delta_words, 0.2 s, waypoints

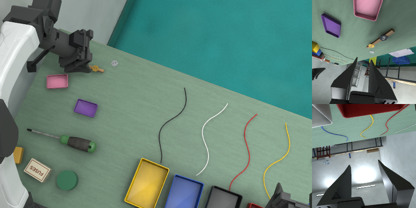R 323 852 0, 29 38 88, -95 3 30, 75. L -191 905 339, 65 76 -6, -2 11 99, 35. Camera 975, 0 97 24, 100 0 0

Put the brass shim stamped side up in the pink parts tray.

L left 2 down 8 away 4 tipaway 5 cw 9
